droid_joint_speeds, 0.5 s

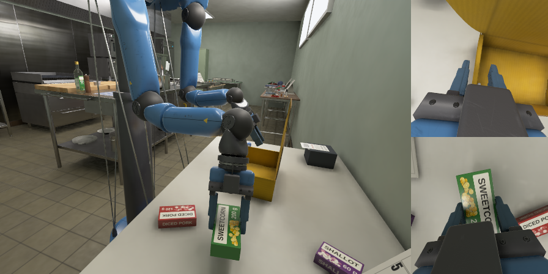R joints 14 7 90 -19 -87 60, 492 -396 77, 10 -36 -93, -97 -26 0, 58. L joints -23 -10 112 -14 -68 25, 478 103 115, 59 0 -81, 1 -100 0, 38. Torso joints 770. Base. Camera 577 -750 400, -37 87 -32, 91 40 5

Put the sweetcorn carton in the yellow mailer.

[-0.47, -0.28, 0.53, 0.13, -0.13, -0.58, 0.45, 0.00, 0.00, 0.00, 0.00, 0.00, 0.00, 0.59, 0.000, 0.000, 0.000, 0.000]
